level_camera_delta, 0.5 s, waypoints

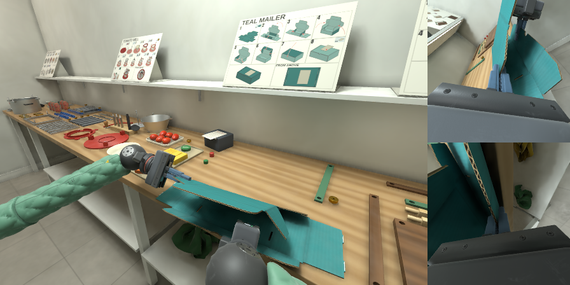R 60 403 336, 17 60 78, -30 79 -53, 3. L -95 331 499, 90 20 -40, -37 82 -43, 2. Base. Camera 1229, -1 39 92, 100 3 0

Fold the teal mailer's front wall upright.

R500499499500500502498 L521468537454491518498 B500500500
